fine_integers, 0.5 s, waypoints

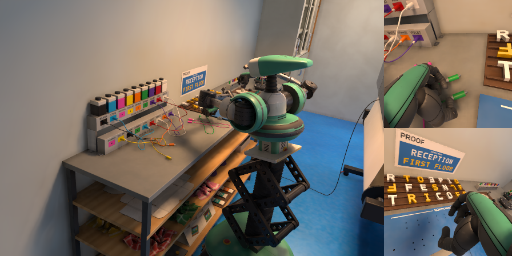R 490 -342 222, 24 12 -96, 89 -42 17, 13, tips 18 27 106, 17 67 108, 6 43 74, -10 40 66, -21 39 60. L 562 -119 29, 33 -24 -91, -59 -81 0, 10, tips 17 -30 106, 18 -65 107, 6 -43 74, -10 -40 65, -22 -39 59. Base. Camera -708 1403 756, 63 -68 -39, -70 -70 9
49033,-34163,22157,25920,16748,4135,1302,1751,2703,10609,1735,6668,10778,606,4343,7424,-1000,3989,6623,-2150,3881,5954,56186,-11854,2858,28068,-9187,5965,953,1743,-2950,10605,1779,-6460,10737,622,-4346,7371,-979,-4004,6547,-2152,-3895,5912,0,0,0

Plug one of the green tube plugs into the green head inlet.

49045,-34166,22191,25917,16752,4140,1321,1754,2697,10610,1758,6648,10813,663,4370,7453,-1003,3996,6627,-2128,3878,5961,57374,-12778,-270,27946,-9497,5858,698,1733,-3137,10589,1769,-6200,10688,617,-4373,7369,-982,-4011,6549,-2147,-3892,5947,0,-7,-5
